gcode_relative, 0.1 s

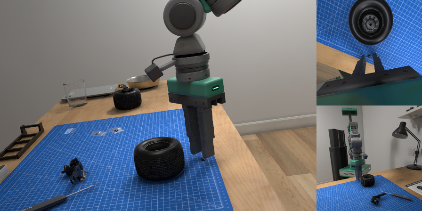R 266 -313 27, 0 0 -100, -13 -99 0, 24. Camera 765 130 301, -65 -72 -25, -71 69 -14

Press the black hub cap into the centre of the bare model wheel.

G91 G1 X0.0 Y-0.1 Z-2.9
